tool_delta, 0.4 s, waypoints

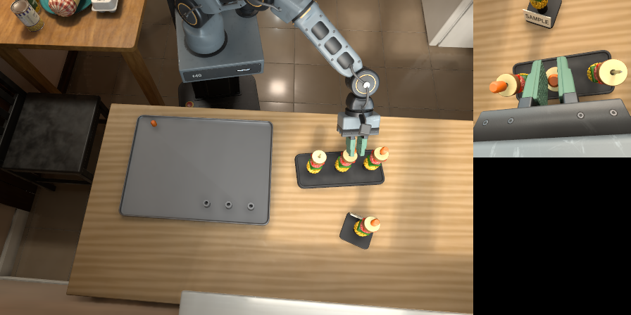R 296 842 333, 4 70 -71, -100 1 -5, 16. Camera 1865, -3 94 35, 100 4 0

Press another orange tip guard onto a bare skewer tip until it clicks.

R497499504500500500484
